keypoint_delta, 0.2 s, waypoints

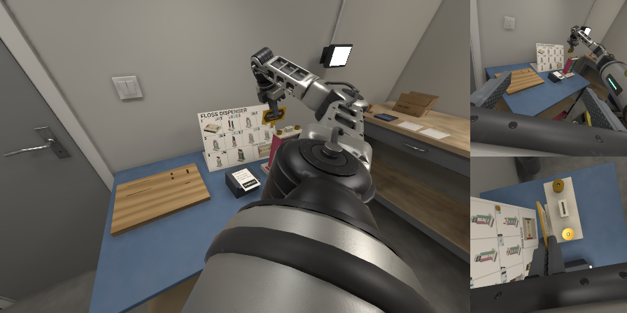R 166 246 633, 37 91 19, 46 0 -89, 2. L -407 62 -175, 34 16 93, 94 -7 -33, 110. Base. Head -66 37. Camera 558, 0 60 80, 100 0 0

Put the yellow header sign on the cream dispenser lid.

R546486498500500505504500497 L500500500 B500500500 E501500
